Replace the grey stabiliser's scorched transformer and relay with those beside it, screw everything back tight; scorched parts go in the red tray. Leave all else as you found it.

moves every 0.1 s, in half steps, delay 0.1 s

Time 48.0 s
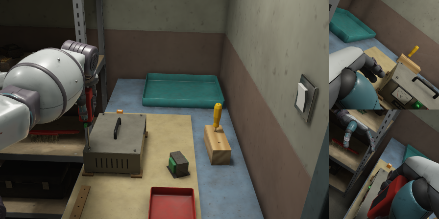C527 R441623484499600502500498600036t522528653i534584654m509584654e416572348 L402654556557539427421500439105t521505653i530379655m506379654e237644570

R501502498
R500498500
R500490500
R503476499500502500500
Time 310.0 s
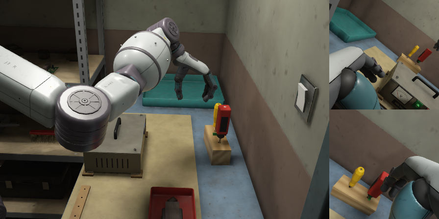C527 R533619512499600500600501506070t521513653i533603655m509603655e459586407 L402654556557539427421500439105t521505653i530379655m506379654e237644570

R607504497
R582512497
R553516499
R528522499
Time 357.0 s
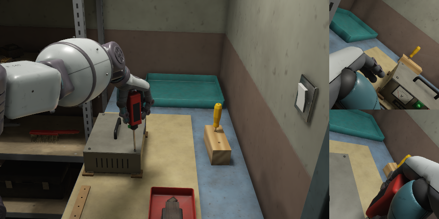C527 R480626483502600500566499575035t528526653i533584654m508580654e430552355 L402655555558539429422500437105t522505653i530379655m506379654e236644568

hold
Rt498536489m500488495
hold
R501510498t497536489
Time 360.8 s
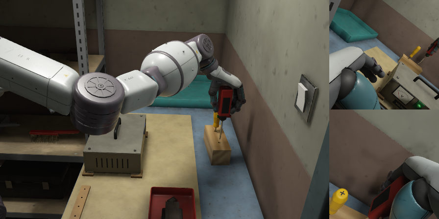C527 R559632514501600499600499501036t518528653i534582654m510584655e464584420 L402655556558539429422500437105t522505653i530379655m506379654e236644568

R497508501498506499500
R497516501496510498500
R499522502
R501522503
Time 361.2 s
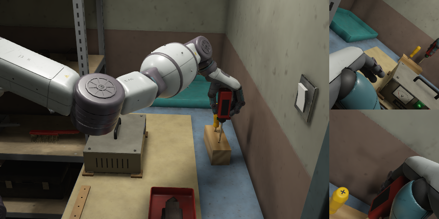C527 R559634514502600497600498497036t518528653i534582654m510584655e464585421 L402655555558539429422500437105t522505653i530379655m506379654e236644568

R500528500
R498534499t504534489m498481492
R498540499
R500544500
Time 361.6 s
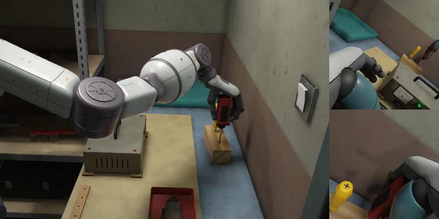C527 R559640514502600497600498497036t518528653i534582654m510584655e463588422 L402655555558539429422500437105t522505653i530379655m506379654e236644568

R500540500e496510503
R500530500e497504501
R500520500
R498516499
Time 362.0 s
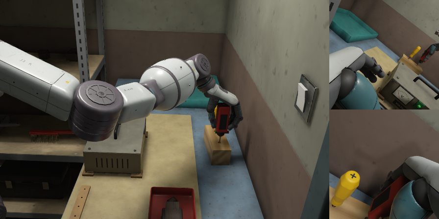C527 R559649514502600497600498497036t518527653i534582654m509584655e462591423 L402655556558539429422500437105t522505653i530379655m506379654e236644568

R498508499
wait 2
R500500500t503527494i498488497m499486495
R500498500t501509498i499496499m500495498
Rt500499500i500501500m500501500
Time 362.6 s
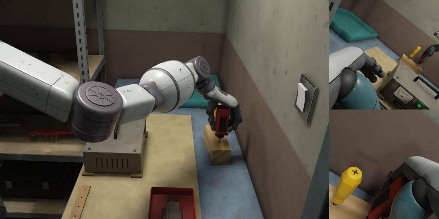C527 R559651514502600497600498497036t518527653i534582654m509584655e462592423 L402655556558539429422500437105t522505653i530379655m506379654e236644568

hold
Ri500501500m500501500
Rt500500499i500501500
Rt500498500i500503500m500503500
R500496500t501495500i500508500m500507500
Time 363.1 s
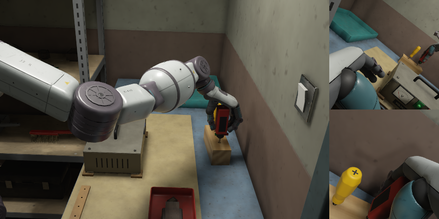C527 R559651514502600497600498497041t519524653i534585655m509586655e462592423 L402655555558539429422500437105t522505653i530379655m506379654e236644568

R500488500t502493500i500510500m500510499
R500476500t502492500i500511500m500511499
R500466500t502493500i500510500m500509500
R500456500t501496500
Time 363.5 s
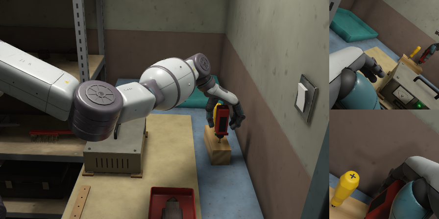C527 R559647514502600497600498497060t520517653i534596655m509598654e462591423 L402655555558539429422500437105t522505653i530379655m506379654e236644568

R500438500
R500418500e511466492
R494402499e514460492
R482400499m500501500e510462490
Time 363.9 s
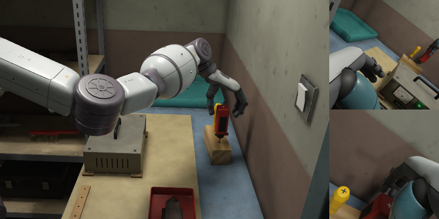C527 R559633514502600497600498497067t521514653i534601655m509601655e464586422 L402655556558539429422500437105t522505653i530379655m506379654e236644568

R446428502t500496501i500504500m500504500
R412462502t500493501i500508500m500508500
R389496503t500490500i500510500m500510500
R386502504t500489500i500511500m500511500
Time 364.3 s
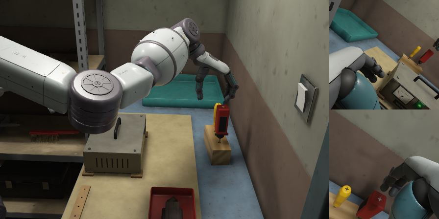C527 R545620514503600497600497497077t521509654i534607655m509607655e464581416 L402655556558539429422500437105t522505653i530379655m506379654e236644568

R395504504t500489500i500511500m500511500e489504466
R411504504t500489500i500511500m500511500e491500475
R435504503t501489499i499508500m500511499
R458504502t501489498i499506500m500511499
